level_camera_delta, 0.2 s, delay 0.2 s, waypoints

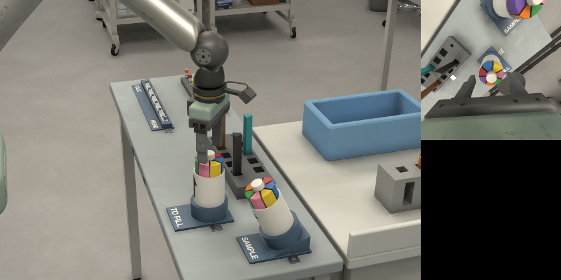R -4 690 1246, 0 100 0, -39 0 -92, 70. Base. Camera 859, 0 47 88, 100 0 0

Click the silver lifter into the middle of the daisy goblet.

R477428499500501501500 B500500500
